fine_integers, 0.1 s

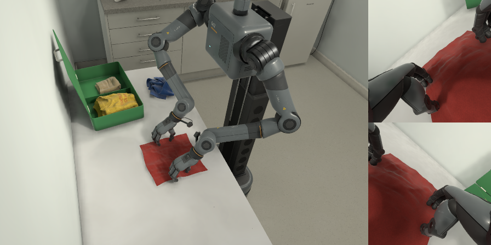R 405 66 16, 1 0 -100, 100 1 1, 48, tips 16 15 123, 26 79 125, 6 79 124, -15 79 121. L 399 277 17, 1 0 -100, -100 -1 -1, 48, tips 17 -15 124, 26 -79 125, 6 -79 125, -15 -79 121. Base. Camera 724 977 1106, -30 -65 -70, -93 38 5
40456,6577,1611,22099,22278,137,4808,1610,1463,12304,2648,7909,12457,560,7932,12419,-1543,7879,12111,39942,27678,1681,-22220,22093,-182,4810,1651,-1457,12385,2649,-7916,12463,560,-7919,12498,-1542,-7857,12099,0,0,0

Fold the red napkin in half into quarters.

40471,6581,1303,22051,22229,227,3377,1761,2716,12203,2598,7253,12407,560,7634,12369,-1549,7436,12109,39908,27759,1266,-22210,22081,-200,3389,1751,-2660,12235,2598,-7210,12413,560,-7522,12397,-1496,-7359,12098,-1,0,-1
